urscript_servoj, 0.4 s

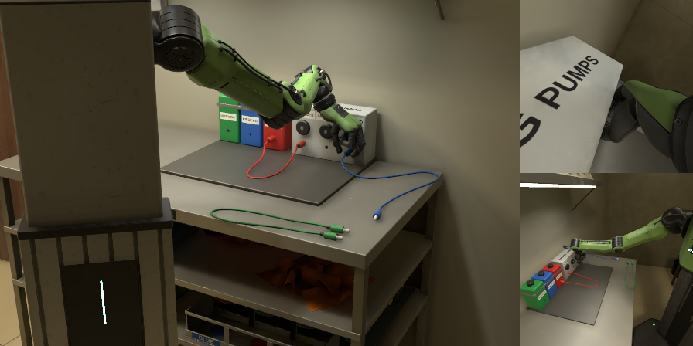R joints 33 45 53 -97 105, 442 -647 60, 11 -7 -99, -65 -76 -3, 28, tips 15 25 124, 24 68 125, 7 69 125, -10 41 66. Torso joints 700. Base. Camera -1264 -90 654, 92 -17 -35, -18 -98 0
servoj([0.5755, 0.7809, 0.9254, -1.6900, 1.8257])
rq_move(179)
set_thumb([0.015, 0.025, 0.124])
set_index([0.024, 0.068, 0.125])
set_middle([0.007, 0.069, 0.125])
set_ring([-0.010, 0.041, 0.066])
set_torso([0.700])
set_base([0.000, 0.000, 0.0000])

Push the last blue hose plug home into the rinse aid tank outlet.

servoj([0.3013, 0.8601, 1.3620, -1.8597, 1.9849])
rq_move(182)
set_index([0.024, 0.069, 0.126])
set_middle([0.007, 0.068, 0.125])
set_base([0.000, 0.000, -0.0014])
